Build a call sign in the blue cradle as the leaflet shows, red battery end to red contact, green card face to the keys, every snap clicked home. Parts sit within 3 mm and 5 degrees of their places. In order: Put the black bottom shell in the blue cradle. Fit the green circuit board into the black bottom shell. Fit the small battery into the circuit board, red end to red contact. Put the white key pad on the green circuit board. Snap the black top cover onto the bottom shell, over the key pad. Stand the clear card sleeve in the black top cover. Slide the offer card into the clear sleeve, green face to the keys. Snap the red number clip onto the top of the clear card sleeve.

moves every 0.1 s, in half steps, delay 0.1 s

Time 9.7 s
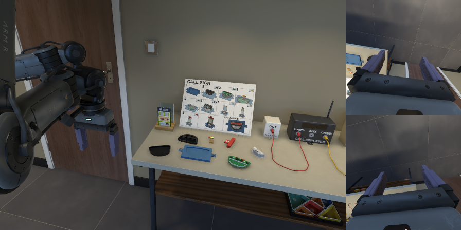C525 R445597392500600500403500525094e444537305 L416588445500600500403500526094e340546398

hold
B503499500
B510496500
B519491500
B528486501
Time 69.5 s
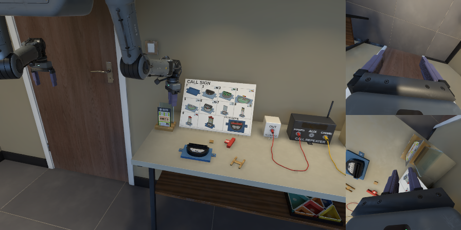C525 R498622547500600500468500595028e464546468 L322598554500600500401500516094e340550465

R467500562501572498500
R473500549500560500500
R482498536500542500500
R491500520500524500500
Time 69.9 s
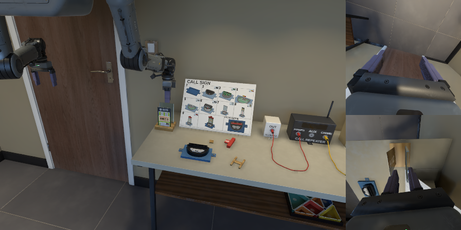C525 R492622559500600500517500599028e461542480 L322598554500600500401500516094e340550465

R495500507
hold
hold
hold
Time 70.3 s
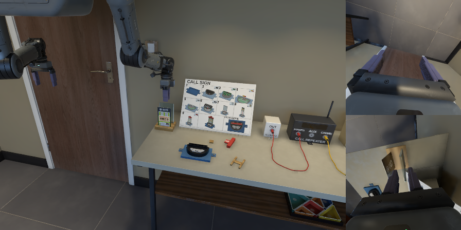C525 R491622561500600500524500597028e461541481 L322598554500600500401500516094e340550465

R503522500500502500500
R506544499
R503562500
R500568500
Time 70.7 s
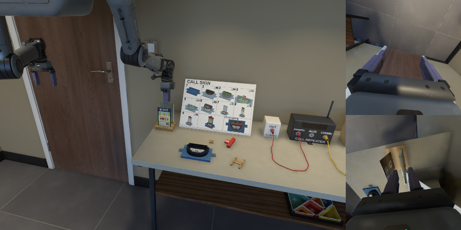C525 R492626560500600500525500597028e461540483 L322598554500600500401500516094e340551465

R497556500
R499536502
R500516500
hold
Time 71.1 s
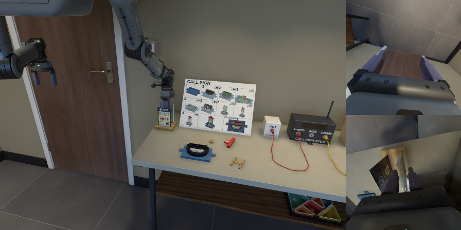C525 R491639561500600500525500597028e464535490 L322598554500600500401500516094e340550465

R500500500
R500500500500500500472
hold
R500500500
hold
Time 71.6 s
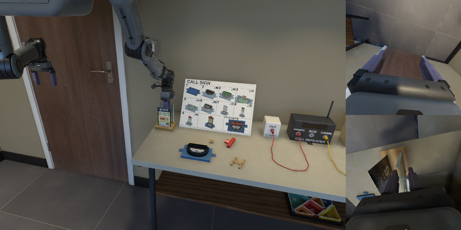C525 R491639560500600500525500597028e464535490 L322598554500600500401500516094e340550465

hold
hold
hold
hold
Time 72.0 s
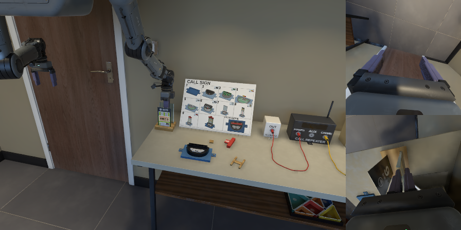C525 R491639561500600500525500597011e464535491 L322598554500600500401500516094e340550465

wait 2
R502482501
R504462498
R513448492
R530446485
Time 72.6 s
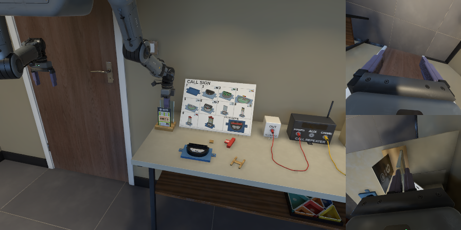C525 R492634560499600500525500597011e463537488 L322598554500600500401500516094e340550465

R564464467
R591486449
R603496433
R599496425
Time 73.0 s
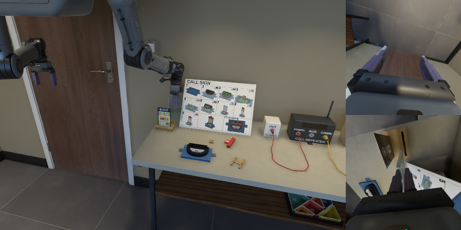C525 R508627551500600500525500597011e465542479 L322598554500600500401500516094e340551465

R585496413
R573498402
R563498393
R553496388
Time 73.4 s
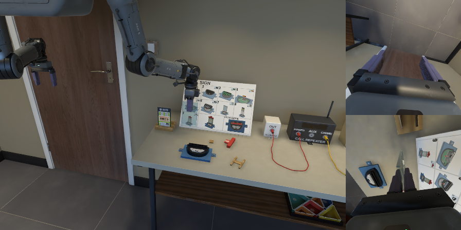C525 R527626528500600500525500597011e469547464 L322598554500600500401500516094e340551465

R537496384
R519498382
R507498385498502499500
R500498395
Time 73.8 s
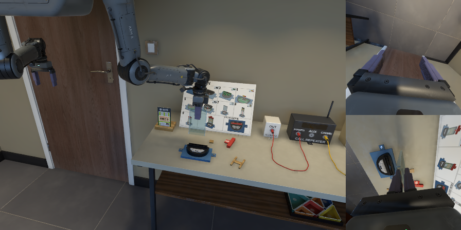C525 R533625502500600500525500597011e462550450 L322598554500600500401500516094e340551465

R499498421
R498498450
R499498477
hold
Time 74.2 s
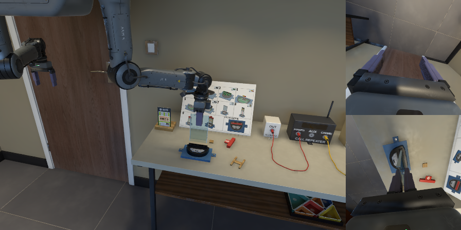C525 R532625490500600500526500597011e457551444 L322598554500600500401500516094e340550465

hold
R502500501
hold
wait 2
R502512501
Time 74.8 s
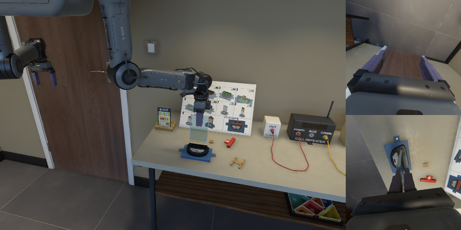C525 R532625490500600499526500597011e457551444 L322598554500600500401500516094e340550465

R502522501502498501500
R502516501
R500508500500500500500e505500496
R501508498
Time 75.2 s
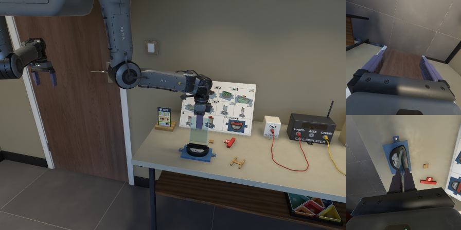C525 R533628490500600500525500597011e457551446 L322598554500600500401500516094e340550465

R501510498
R499512502
R499514502
R500518500
